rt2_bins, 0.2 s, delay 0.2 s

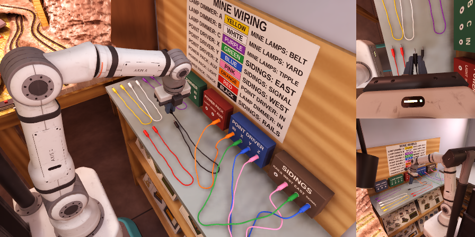R 478 93 104, 1 26 -97, 100 -6 0, 11. Camera 150 -527 727, 36 62 -69, 86 -52 -2

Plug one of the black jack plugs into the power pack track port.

0 134 119 130 127 128 82 255
